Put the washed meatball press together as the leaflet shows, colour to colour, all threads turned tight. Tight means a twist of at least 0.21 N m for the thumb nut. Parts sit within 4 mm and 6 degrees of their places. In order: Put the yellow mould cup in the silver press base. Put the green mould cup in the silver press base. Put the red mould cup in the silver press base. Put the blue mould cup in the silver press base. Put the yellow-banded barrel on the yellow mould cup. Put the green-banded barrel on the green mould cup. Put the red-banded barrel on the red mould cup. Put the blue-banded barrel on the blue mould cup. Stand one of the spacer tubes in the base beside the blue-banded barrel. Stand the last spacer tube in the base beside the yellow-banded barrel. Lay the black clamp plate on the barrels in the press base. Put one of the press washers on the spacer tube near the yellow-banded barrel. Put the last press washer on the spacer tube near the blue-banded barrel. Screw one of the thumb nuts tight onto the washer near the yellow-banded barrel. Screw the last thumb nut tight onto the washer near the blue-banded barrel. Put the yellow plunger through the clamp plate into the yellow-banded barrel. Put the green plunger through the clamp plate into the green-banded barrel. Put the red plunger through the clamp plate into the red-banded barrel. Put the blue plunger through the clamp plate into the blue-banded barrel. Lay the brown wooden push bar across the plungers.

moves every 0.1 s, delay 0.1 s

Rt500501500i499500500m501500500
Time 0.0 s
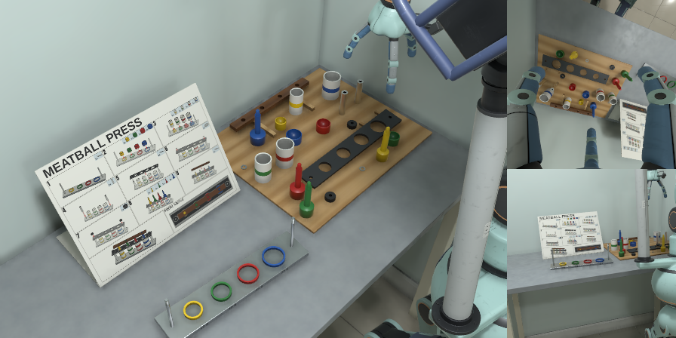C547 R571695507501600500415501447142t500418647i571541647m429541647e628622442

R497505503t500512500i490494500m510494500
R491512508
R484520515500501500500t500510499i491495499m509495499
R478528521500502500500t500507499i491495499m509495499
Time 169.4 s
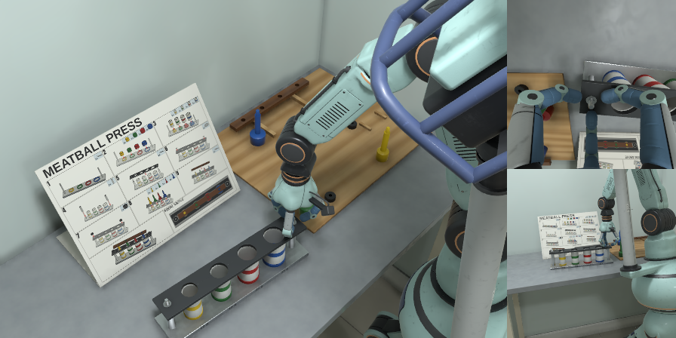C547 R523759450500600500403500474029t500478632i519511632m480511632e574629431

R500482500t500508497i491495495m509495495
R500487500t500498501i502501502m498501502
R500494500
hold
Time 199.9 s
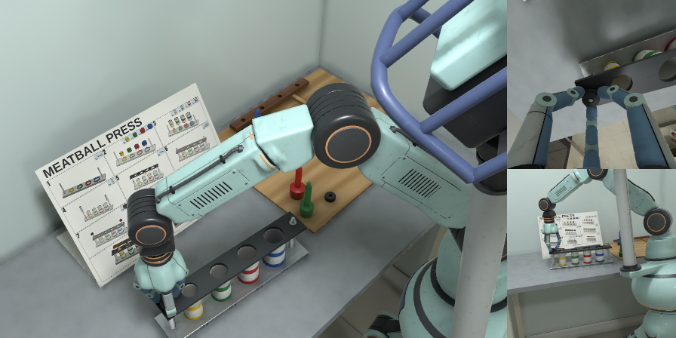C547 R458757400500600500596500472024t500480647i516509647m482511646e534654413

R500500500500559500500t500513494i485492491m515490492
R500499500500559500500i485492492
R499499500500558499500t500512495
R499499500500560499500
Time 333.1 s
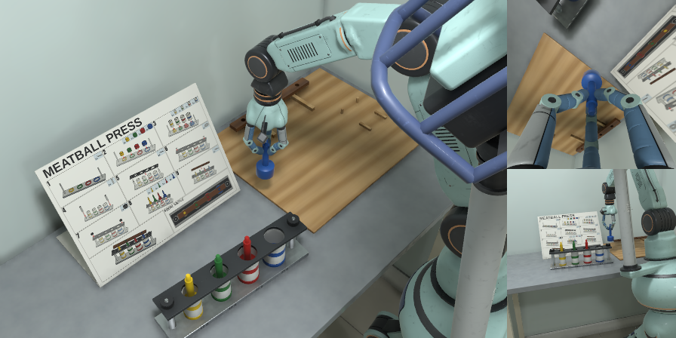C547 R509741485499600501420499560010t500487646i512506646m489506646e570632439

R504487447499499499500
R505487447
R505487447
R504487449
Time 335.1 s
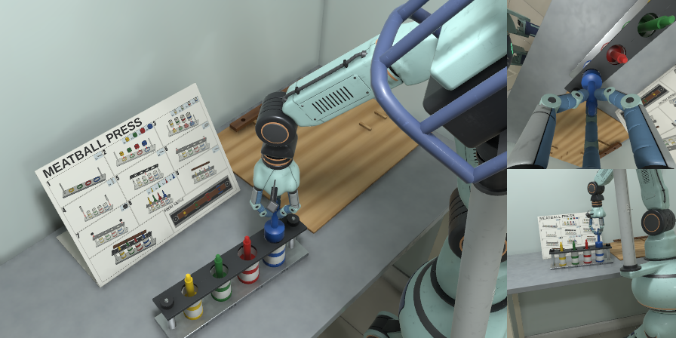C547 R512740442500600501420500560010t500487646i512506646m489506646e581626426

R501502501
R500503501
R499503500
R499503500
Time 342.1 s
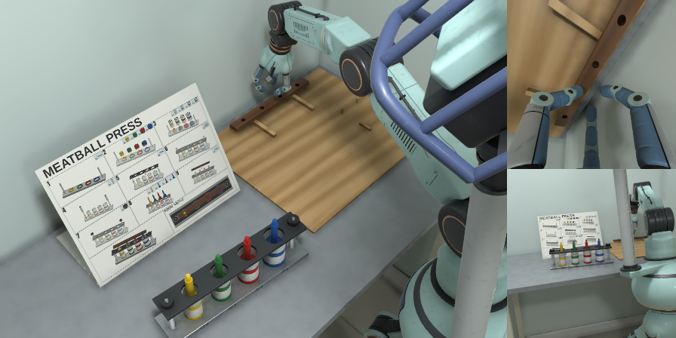C547 R513766576487598514432481571032t500474647i520511647m480512647e561685492

Rt500489500i495497501m505497501
Rt500488500i493497500m507496499
Rt500489500i493497499m507496499
hold
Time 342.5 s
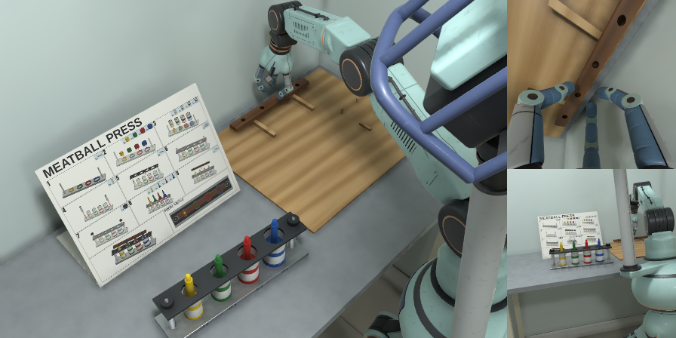C547 R513766576487598514432481571032t500460647i514508648m486508648e561685492

hold
hold
hold
R496508502
R492517505
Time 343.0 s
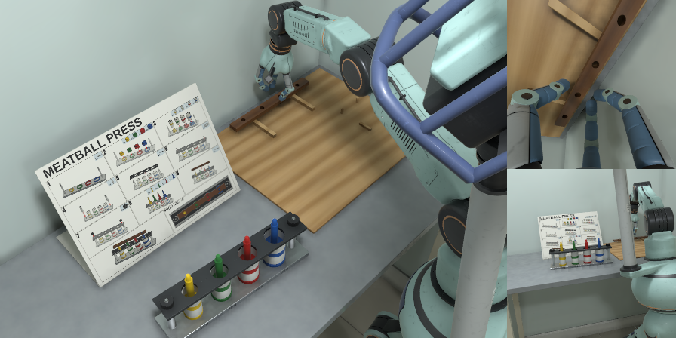C547 R513766576487598514432481571030t500455647i510506647m490506647e561687492

R493522505
R495522503
R498517501
R499512500
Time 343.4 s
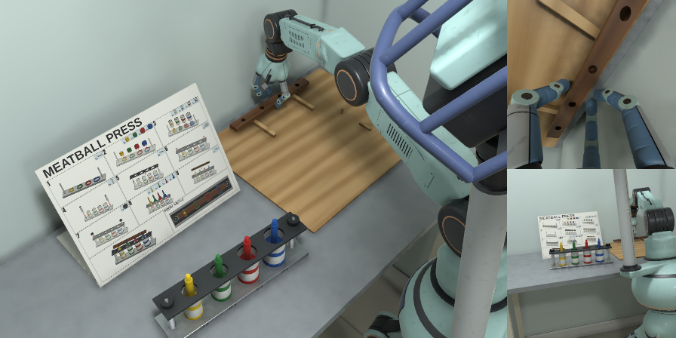C547 R511774577487598514432481571030t500455647i510506647m490506647e559695494

R500506500
hold
hold
R500500500t500505500i495497500m505497500
hold
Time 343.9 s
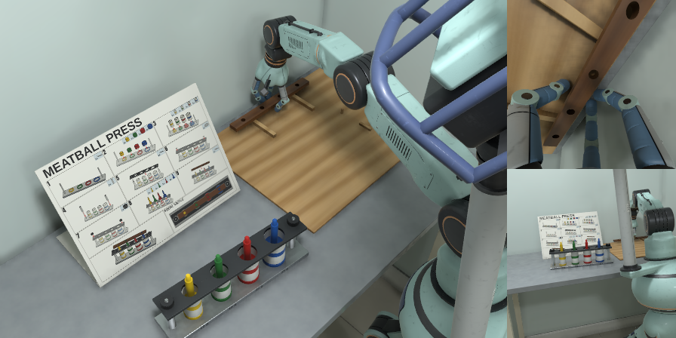C547 R511778577487598514432481571030t500455647i510506647m490506647e559696494

Rt500505500i495497500m506497500
Rt500506499i496497499m504498499
Rt500506500
Rt500505499i492496495m509496495
Rt500514496i481489487m520489486
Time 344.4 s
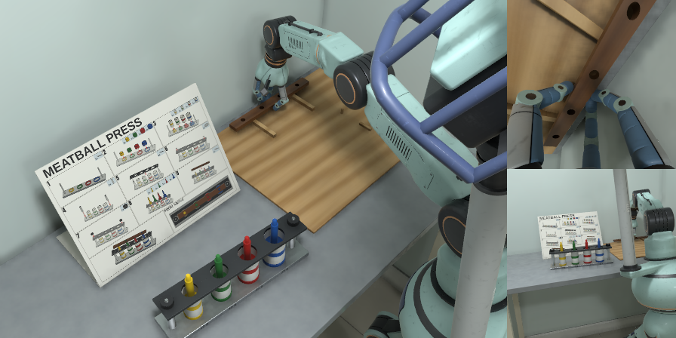C547 R511778577487598514432481571019t500462647i507504648m494503648e559696494

Rt500523491i472484476m529483475
Rt500526490i470483473m531483472
Ri469484474m531483473
hold
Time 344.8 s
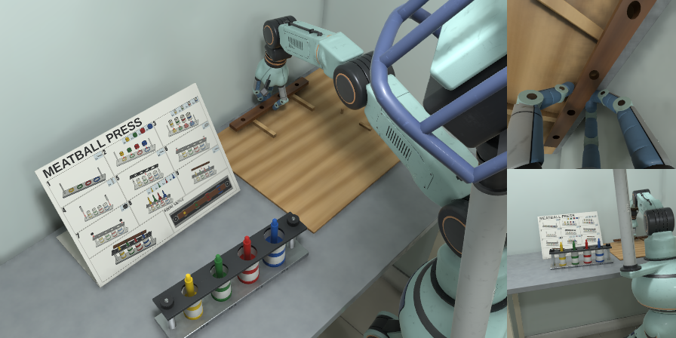C547 R511778577487598514432481571015t500463646i505502646m495502647e559696494

hold
R501493498
R501485495500499500500
R502479487
R503477478500499500500
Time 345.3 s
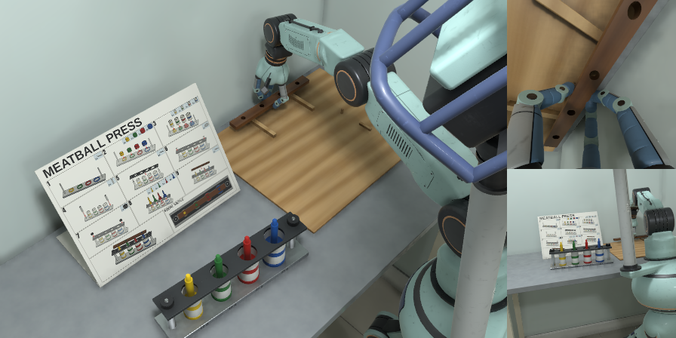C547 R511775576487598514432481570015t500464646i505502647m495502647e559693493

R505476467499498500500
R506477459499498500500
R506478452500498500500
R505479448500498499500
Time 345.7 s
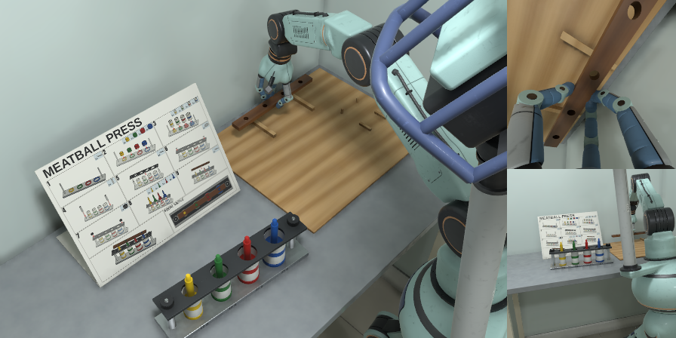C547 R513765563486598514430480569015t500464646i505502647m495502647e561671484

R503481447499498499500
R500483447
R498484446
R495485447
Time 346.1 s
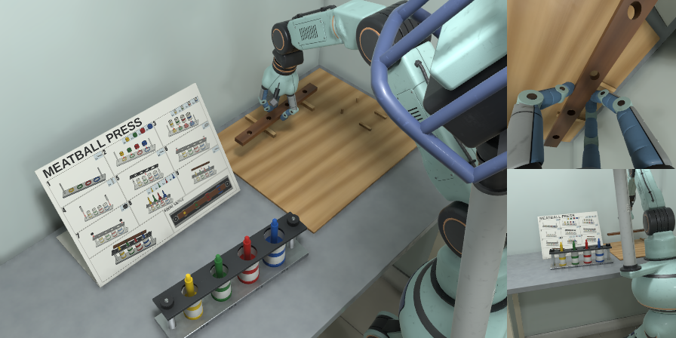C547 R514756537486598514428480567015t500464646i505502647m495502647e564648465

R492486447499501500500
R490487447499502500500
R489488448499502499500
R487488447499502499500
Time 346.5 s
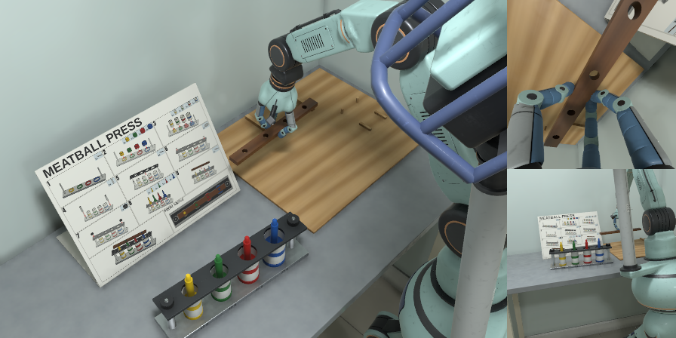C547 R511750514486598514430480568015t500464646i505502647m495502647e567638450

R486489447499502500500
R486488447499503500500
R485488447499503500500
R485489448499502500500
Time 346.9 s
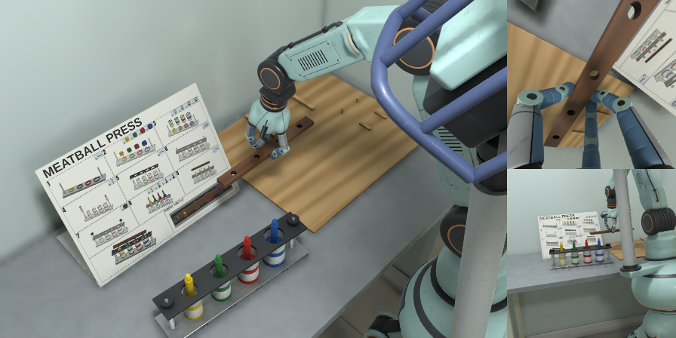C547 R505745491487598515432480571015t500464646i505502647m495502647e571632439

R485489448499502500500
R485489448499503500500
R485491448499503500500
R485492447499503500500
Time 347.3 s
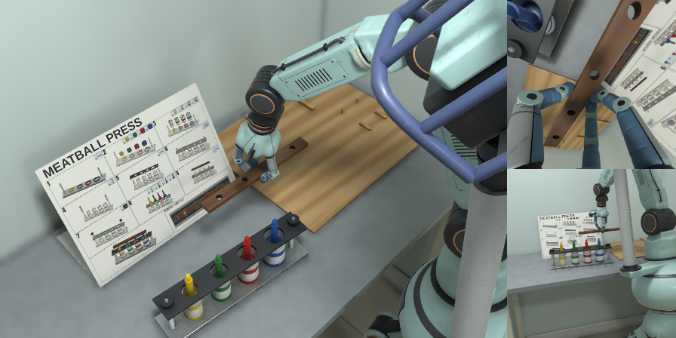C547 R499740468487598516435480573015t500464646i505502647m495502647e573629431

R486494447
R486495447499502500500
R487498450499502500500
R488502455499502500500
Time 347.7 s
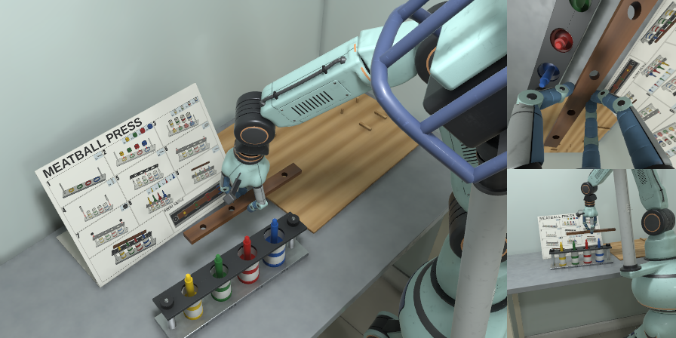C547 R493738445488598516438480576015t500464646i505502647m495502647e572629426

R490505462499502500500
R492507471
R495508480
R497509488499500500500
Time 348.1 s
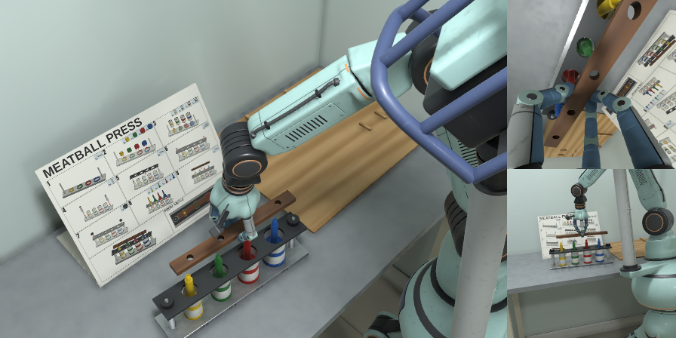C547 R489740430488598516439480577015t500464646i505502647m495502647e568630423

hold
hold
R500500500
hold
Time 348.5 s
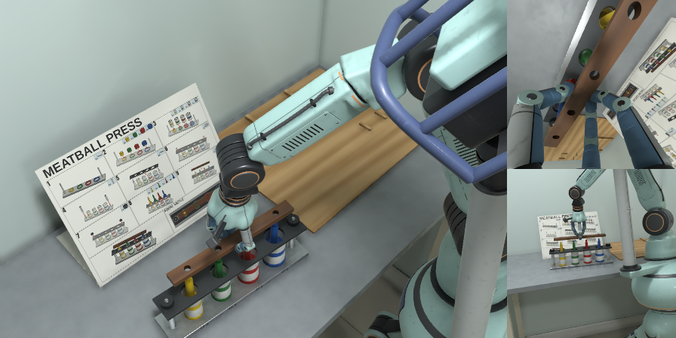C547 R488742428488598515440481577015t500464646i505502647m495502647e567630423

hold
hold
R499503500498500499500
R499505500497500498500
R498506500498500498500
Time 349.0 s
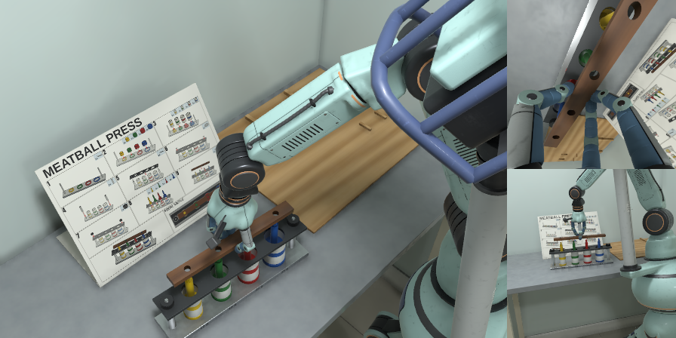C547 R488743428489598513439483578015t500464646i505502647m495502647e566631423

R499506500498500498500
R499504500
R499502500
R500502500
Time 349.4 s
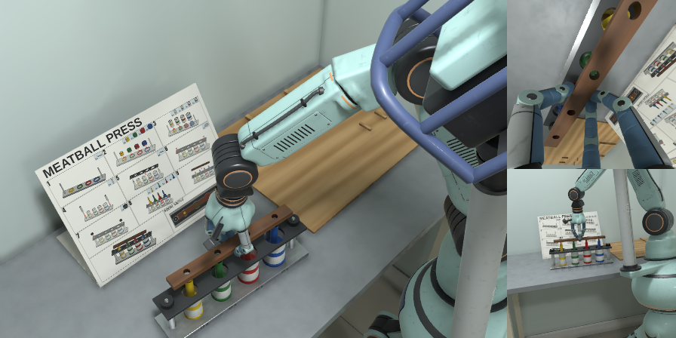C547 R487745428491599511439486578015t500464646i505502647m495502647e564632423

R501502500
R501502500
hold
R500502501
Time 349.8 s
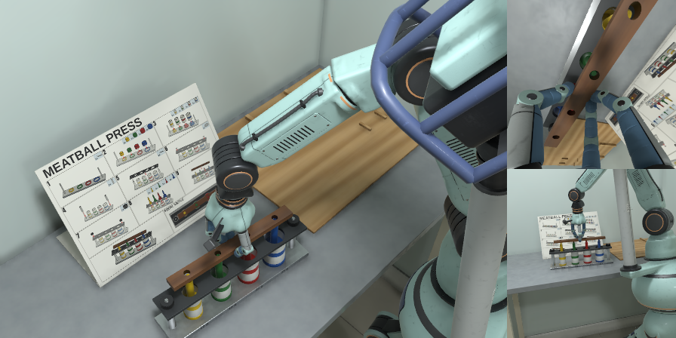C547 R488746428491599511439486578015t500464646i505502647m495502647e563632423

R499502501
R500502500
R500502499
hold
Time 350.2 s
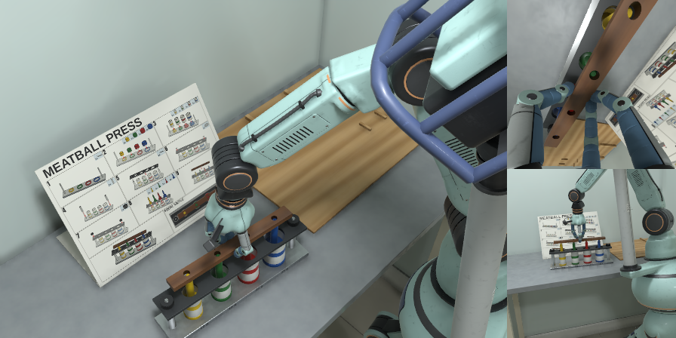C547 R488747428491599511439486578015t500464646i505502647m495502647e563632423

hold
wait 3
R501503501
R501506501
R500506501
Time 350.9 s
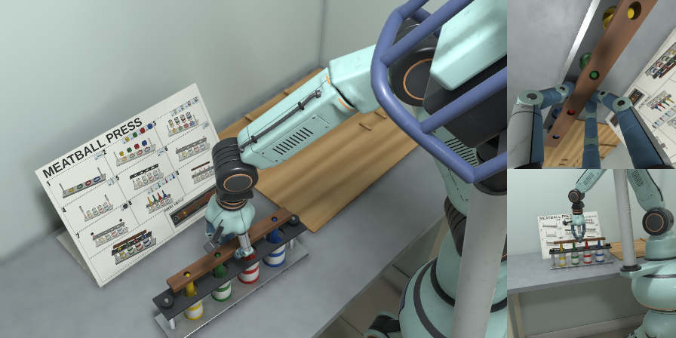C547 R488748428491599511439486578015t500464646i505502647m495502647e562633423

R500504500
R500502500
hold
hold
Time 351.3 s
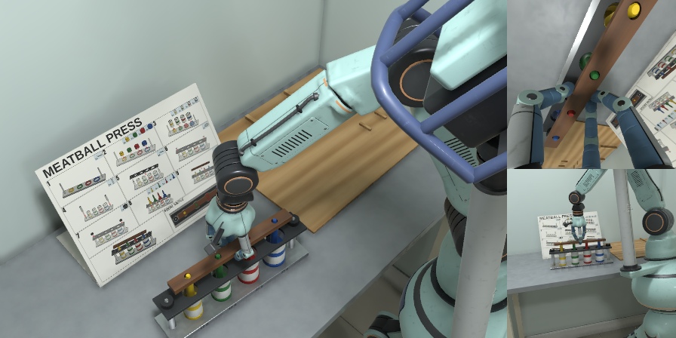C547 R488749428491599511439486578015t500464646i505502647m495502647e562633423

Rt500522492i475486479m526486478
Rt500508498i498500495m502500495
Rt500492500i522514500m478514500
Rt500486501i534520501m466520501
Rt500483501i533518502m466518502
Rt500491501i524513500m476513500
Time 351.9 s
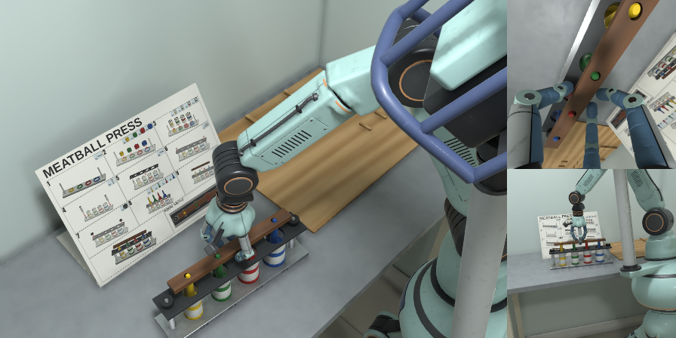C547 R488749428491599511439486578044t500458646i521512647m480512647e561633424

Rt500498500i511506499
hold
hold
hold
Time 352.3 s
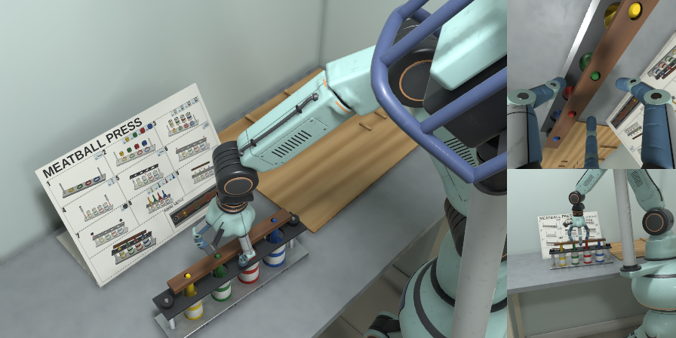C547 R488749428491599511439486578085t500449647i543525647m456525647e561633424

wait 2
R500496500
R500488500
R501478501
R504469503
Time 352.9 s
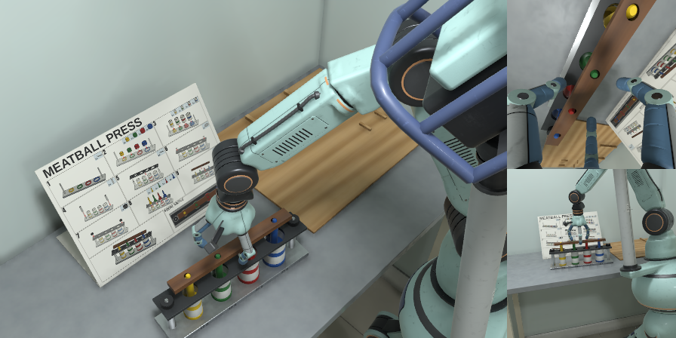C547 R488746428491599511439486578085t500449647i543525647m456525647e564632423

R510467509
R520472519
R528479526
R531484530
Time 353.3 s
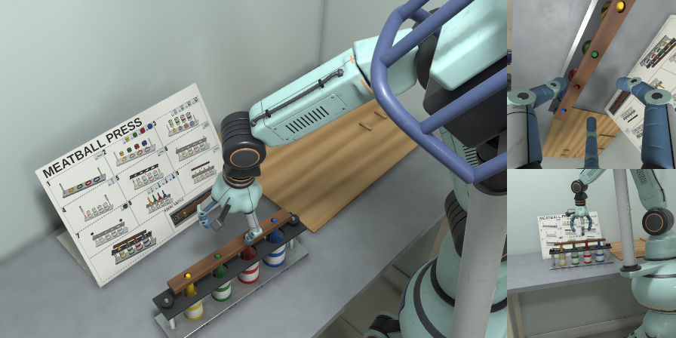C547 R492734433491599511439485578085t500449647i543525647m456525647e573628424

R530488529
R526491525
R520494520
R514496514
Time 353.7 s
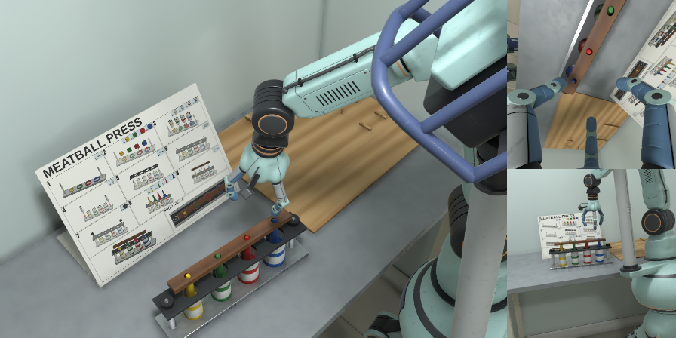C547 R506728446491599511439486578085t500449647i543525647m456525647e588624425

R509497508
hold
hold
hold
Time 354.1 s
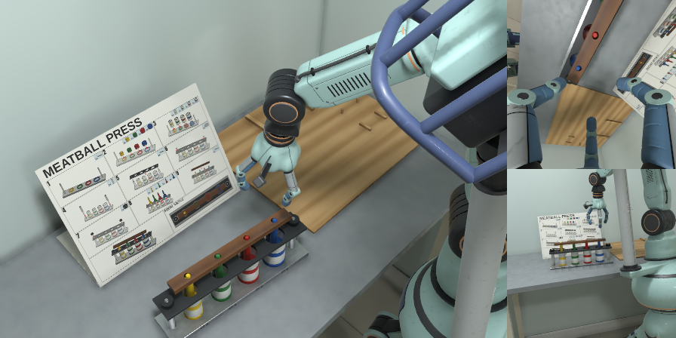C547 R510727449491599511439486578085t500449647i543525647m456525647e590624424

hold
hold
hold
hold
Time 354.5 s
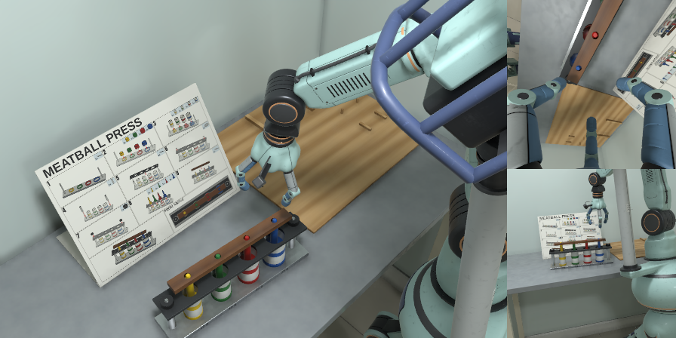C547 R509727449491599511439486578085t500449647i543525647m456525647e590624424

hold
hold
hold
hold
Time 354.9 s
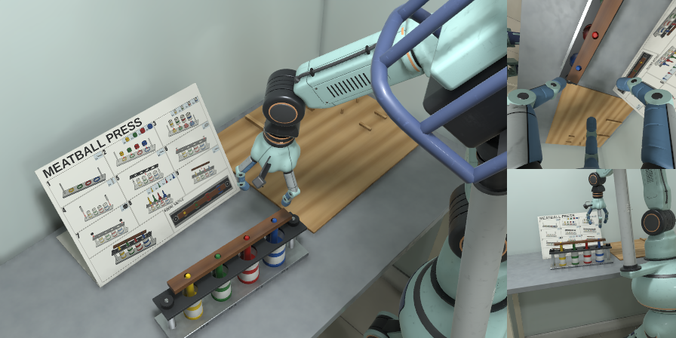C547 R509727449491599511439486578085t500449647i543525647m456525647e589624424

done
